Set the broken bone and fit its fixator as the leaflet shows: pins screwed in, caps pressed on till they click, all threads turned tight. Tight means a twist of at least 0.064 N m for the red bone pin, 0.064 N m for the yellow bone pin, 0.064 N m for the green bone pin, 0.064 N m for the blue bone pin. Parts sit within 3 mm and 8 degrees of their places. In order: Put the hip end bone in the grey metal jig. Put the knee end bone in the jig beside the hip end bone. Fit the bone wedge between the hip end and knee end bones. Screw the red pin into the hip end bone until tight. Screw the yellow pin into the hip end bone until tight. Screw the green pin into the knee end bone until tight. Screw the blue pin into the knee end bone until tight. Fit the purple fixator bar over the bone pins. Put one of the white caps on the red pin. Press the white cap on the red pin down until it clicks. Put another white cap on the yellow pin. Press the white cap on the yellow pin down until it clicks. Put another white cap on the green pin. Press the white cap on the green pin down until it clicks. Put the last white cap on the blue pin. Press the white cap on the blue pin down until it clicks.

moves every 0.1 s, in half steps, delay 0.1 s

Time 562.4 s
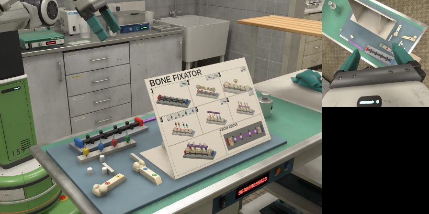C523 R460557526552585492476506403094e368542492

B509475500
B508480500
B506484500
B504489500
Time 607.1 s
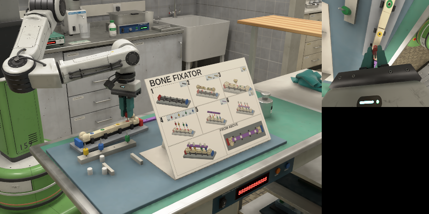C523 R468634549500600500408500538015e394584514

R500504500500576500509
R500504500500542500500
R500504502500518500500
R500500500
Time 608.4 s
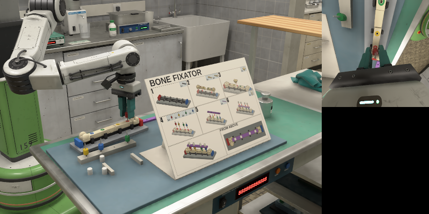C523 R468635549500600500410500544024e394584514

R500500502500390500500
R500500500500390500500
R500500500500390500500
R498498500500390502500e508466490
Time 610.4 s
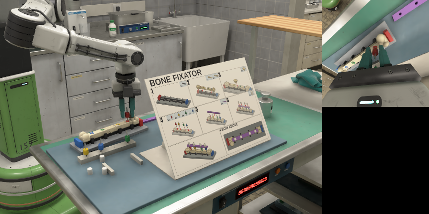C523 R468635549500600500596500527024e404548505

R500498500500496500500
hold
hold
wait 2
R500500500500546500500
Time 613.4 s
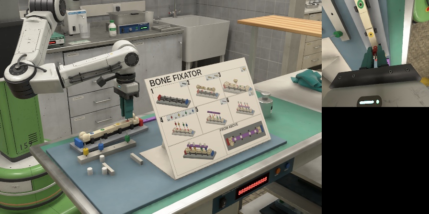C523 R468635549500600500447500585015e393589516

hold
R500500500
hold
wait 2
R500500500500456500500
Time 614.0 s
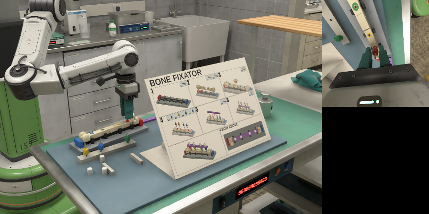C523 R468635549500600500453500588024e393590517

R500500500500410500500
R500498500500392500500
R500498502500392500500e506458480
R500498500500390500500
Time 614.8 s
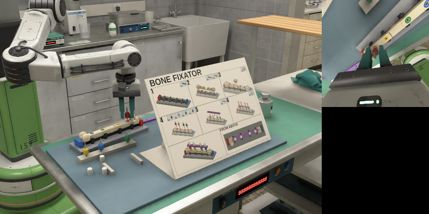C523 R468635549500600500403500477024e396574510

R498498500500390502500
R500498500500392500500
R500500500500392500500
R500500500500390500500
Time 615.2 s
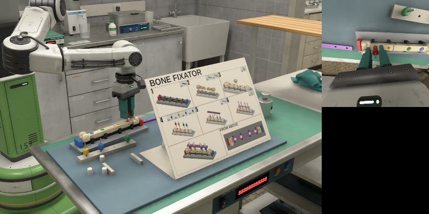C523 R468635549500600500449500414024e397566507

R500500502500390502500e510470494
R500498500500392502500
R500498500500392500500
R500498500500390500500
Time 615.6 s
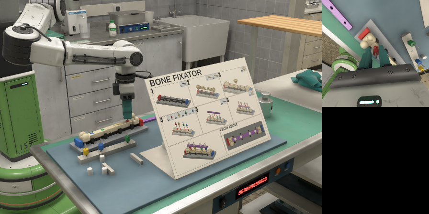C523 R468635549500600500527500404024e400559506

R500500500500390502500
R500500500500390502500e508480498
R500500500500392500500
R500500500500392500500
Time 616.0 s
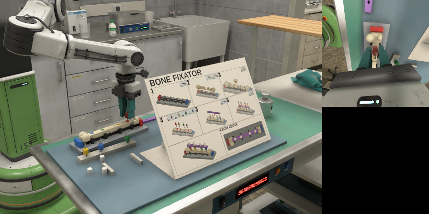C523 R468635549500600500588500453024e402552506

R500498500500396500476
R500498500500426502500
R500498500500460502500
R500500502500484500500
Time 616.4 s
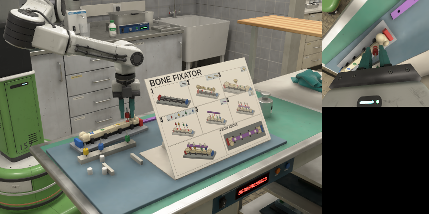C523 R468635549500600500598500521024e404548505

hold
hold
hold
hold
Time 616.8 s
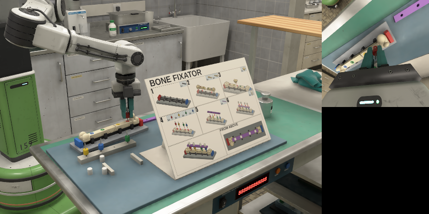C523 R468635549500600500596500528015e404547505

hold
R500500500500544500500
R500500500500588500500
R500500500500606498500e486530500
R500500500500606498500
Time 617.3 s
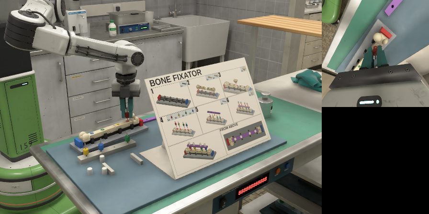C523 R468635549500600500599500487015e404549505

R500500500500606498500
R500500500500606498500
R500500500502606498500
R500500500502606500500
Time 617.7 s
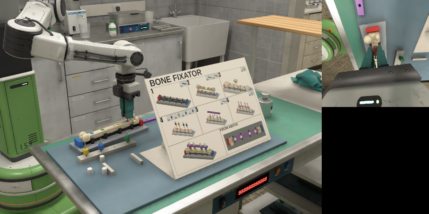C523 R468635549500600499569499427015e401555506

R500500500500608500500e488536504
R500500500500608498500
R500500502500606498500
R500500500500606500500
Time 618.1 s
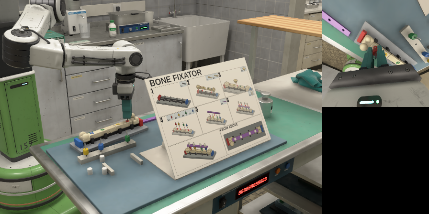C523 R468635549500600500487500401015e399562507

R500500500500606500500
R498500500500606498500
R500500502500608498500
R500500502500608500500e492544512
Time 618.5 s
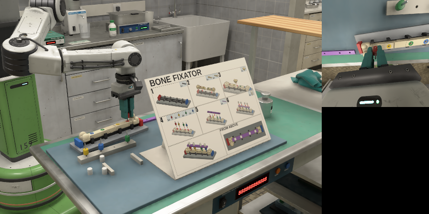C523 R468635549501600500421500439015e397568508

R500500500500606500500
R500500500502606500500
R500500500500606500500
R500500502500606500500
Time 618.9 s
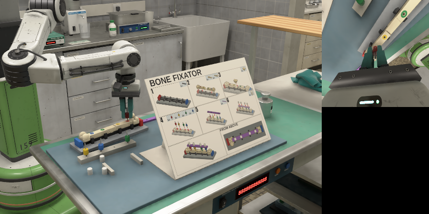C523 R468635549500600500401500513015e395577511

R500502502500606498500
R500502502500602498510e492548524
R500500500500572500500
R500500500500540500500
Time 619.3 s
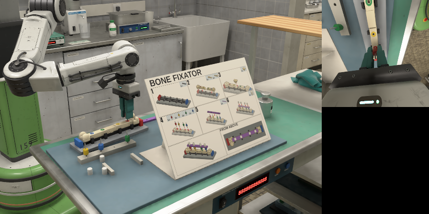C523 R468635549500600500435500576015e394586515

R500500500500516500500
hold
hold
R500500502
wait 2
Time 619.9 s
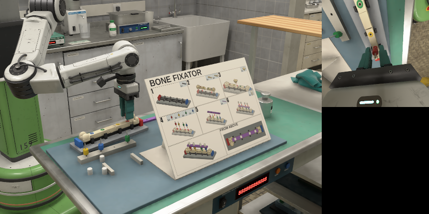C523 R468635549500600500444500583025e394588516

hold
R500500500500456500500
R500500500500410500500
R500498498500390500500
R500498500500390500500
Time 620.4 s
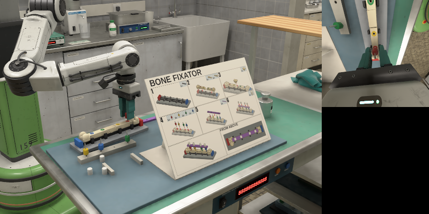C523 R468635549500600500421500561025e394584514

R500498500500390502500
R498500500500388502500e508462486
R500500500500388500500
R500500500500390500500
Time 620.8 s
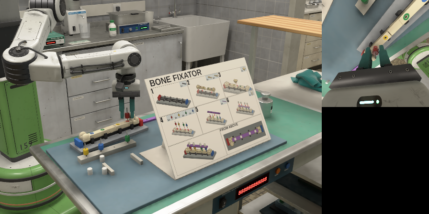C523 R468635549500600500401500485025e396574510

R500498502500390502500
R500498500500390502500
R500500500500390500500
R500500500500390500500e506472494
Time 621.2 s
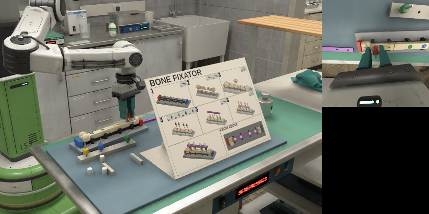C523 R468635549500600500443499418025e398566507

R498498502500388500500
R500498500500388502500
R500500500500390502500
R500500500500390500500
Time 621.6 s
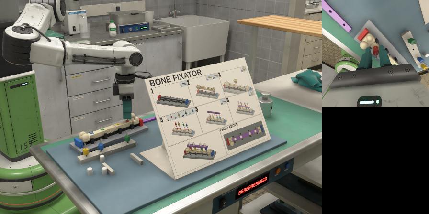C523 R468635549500600499521499402025e400559506

R500498500500390500500e506478498
R500498500500390502500
R500500500500390502500
R498500500500388502500
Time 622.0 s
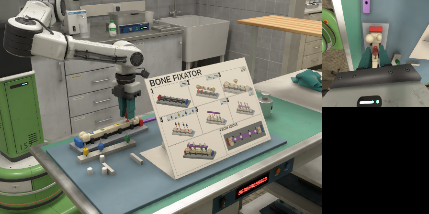C523 R468635549500600499585500448025e402553506

R500498500500388500500
R500500500500396500475
R500500500500426500500
R500500502500460502500
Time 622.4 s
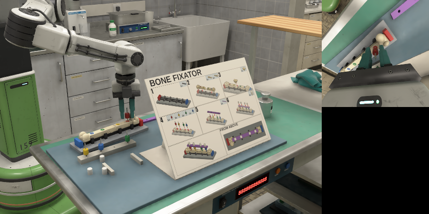C523 R468635549500600499597500525025e404547505

R500498500500484502500
hold
hold
hold
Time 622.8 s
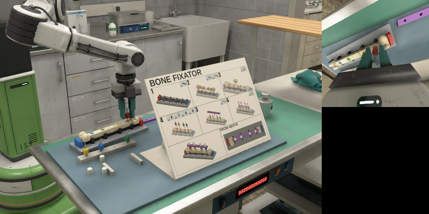C523 R468635549500600500590500543025e405546506

hold
hold
hold
hold
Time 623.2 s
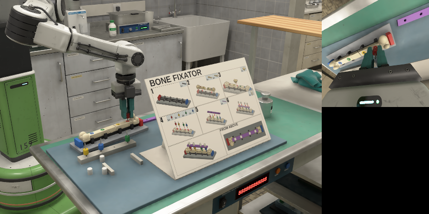C523 R468635549500600499591500542015e405546506

hold
hold
R500500502
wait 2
R500500502502544498500e490518500
R500500502502588498500
R500500502500606498500
R500500502500608498500
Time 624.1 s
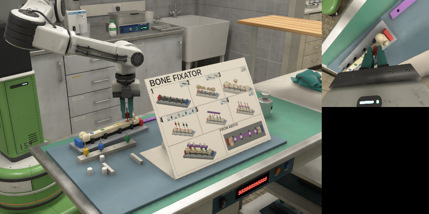C523 R468635549500600500599500513015e404548505

R500500502502608498500e484528500
R500500500502608498500
R500500500502608500500
R500500500500608500500e488534502
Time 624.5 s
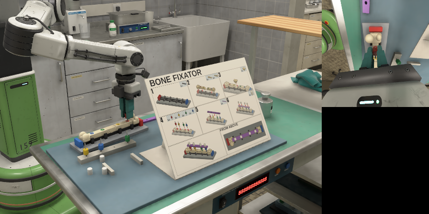C523 R468635549500600500572500431015e402553506

R500500500500608498500
R500500502500608498500
R500500502500608498500
R500500500500608500500
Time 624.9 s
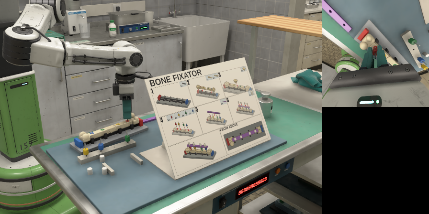C523 R468635549500600500501500400015e399560506

R500500500500608498500
R500500500500610498500e488540510
R500500502500610500500
R500500502502608500500
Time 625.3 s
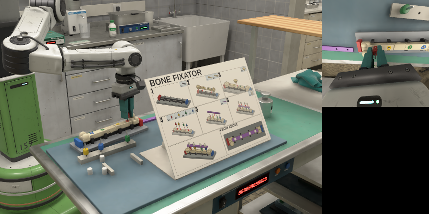C523 R468635549500600500429500430015e397567508

R500500502500606498500
R500500500500608498500
R500500500500608500500
R500500500502606500500e492548518
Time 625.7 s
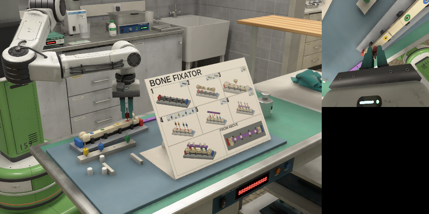C523 R468635549500600500400500501015e395575510

R500502502500598500500
R500502502500586498500
R500500502500568498500
R500500502502552500500
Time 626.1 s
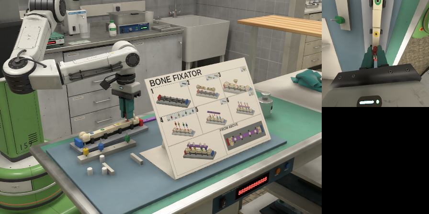C523 R468635549500600499423501563015e394584514

R500500500502536500500
R498500500500522500500
R498500500500512500500
R500500502500506502500
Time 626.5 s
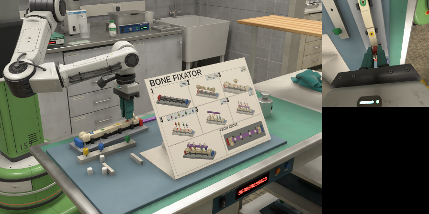C523 R468635549501600500439501579015e393587515

R500500500500504502500
hold
hold
R498500502500500500512
hold
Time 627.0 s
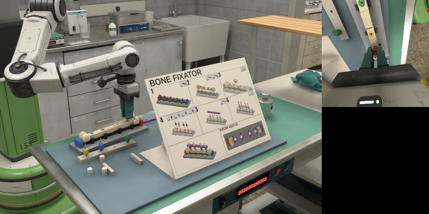C523 R468635549500600500441500581015e394587515

hold
hold
R500500500
hold
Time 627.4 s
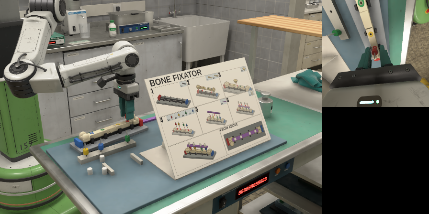C523 R468636549500600500441500581027e393588515

R500480500500500500505
R500448500
R490440482500484500500
R472460448500452500500e456442476
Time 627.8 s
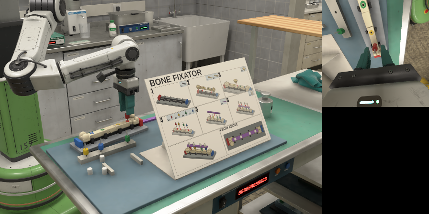C523 R468629549500600500440500580032e395585514

R460486428500422502500e436396464
R460500430502406502500e440380466
R464506438502398502500
R468508444502396500500
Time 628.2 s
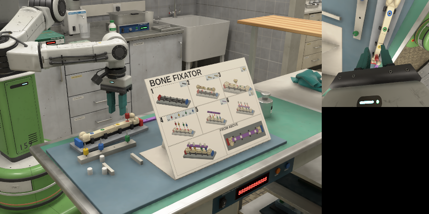C523 R460626535499600500406499534032e384566508

R470508446502396500500
R472508448502396498500
R472508450500394498500
R472508452500394498500
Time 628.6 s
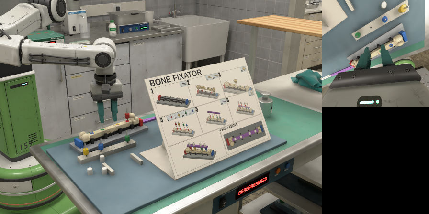C523 R454628523500600501409501459032e375559508

R472508450502396498500
R472508450502398498500
R472508448502398498500e470496508
R470510444502400496500
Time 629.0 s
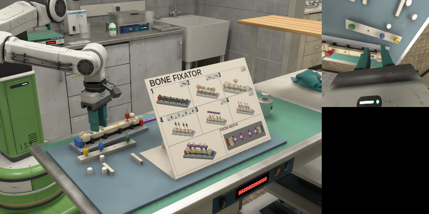C523 R449630514501600502453502412032e368554509

R466510440504402496500
R468510446502418496500
R474508454502440498500
R482504470500464500500
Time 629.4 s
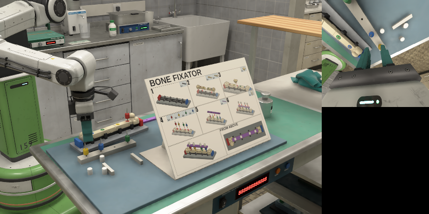C523 R441632501501600505525505403032e362554511

R492500488500486500500
hold
hold
R502522500
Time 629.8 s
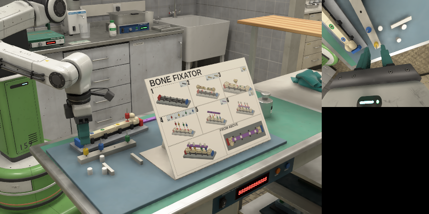C523 R440633498501600506535505406032e361553511

R502544500
R502552500
R502542502
R500524500
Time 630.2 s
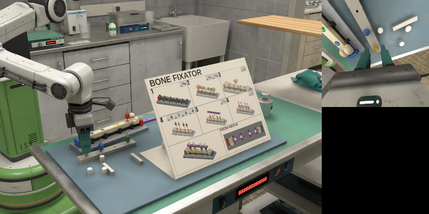C523 R440641498501600506535505406032e362558511

R500508500
hold
R500500502500498498468
hold
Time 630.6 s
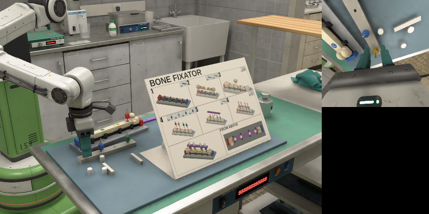C523 R440643498501600505535505406032e362559512

R500498500500500500500
hold
hold
hold
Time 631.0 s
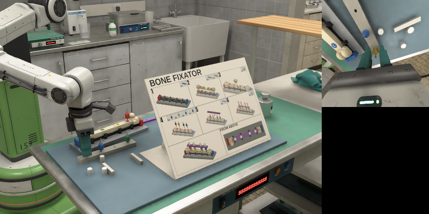C523 R440643499501600506535505407021e362560512

hold
hold
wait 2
R500474500
R502448504500496500500
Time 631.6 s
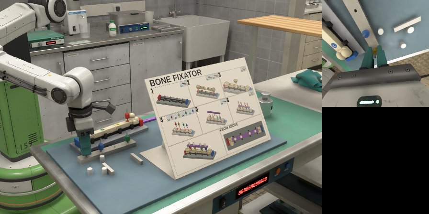C523 R440643498501600505535505407015e362560512

R510436522500470500500
R518444542500438498500
R524460554500414498500e516476492
R526478558500400496500e522488492
